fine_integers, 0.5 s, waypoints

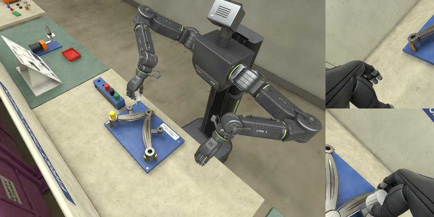R 525 -81 221, 1 -1 -100, 99 15 1, 22, tips 13 20 104, 18 55 106, 4 55 106, -10 48 102, -23 75 92. L 439 349 180, 0 0 -100, -100 -1 0, 52, tips 13 -7 105, 18 -71 106, 3 -72 106, -10 -72 102, -23 -74 92. Base. Camera 804 594 991, -35 -53 -77, -84 55 -1
52532,-8130,22115,20345,23719,-84,2213,1296,2008,10444,1766,5474,10573,358,5486,10596,-1017,4790,10198,-2345,7482,9181,43901,34850,17983,22294,-22122,38,5237,1257,-651,10454,1792,-7127,10558,313,-7169,10570,-1041,-7185,10230,-2337,-7397,9163,0,0,0

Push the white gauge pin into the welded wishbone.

49080,7137,21122,20343,23762,-42,705,1484,4250,9757,1685,4059,10079,401,4671,10288,-1021,4828,10184,-2328,7534,9194,43885,34890,17971,22291,-22124,48,5248,1268,-716,10455,1789,-7209,10552,318,-7206,10562,-1038,-7127,10226,-2350,-7369,9129,7,9,1
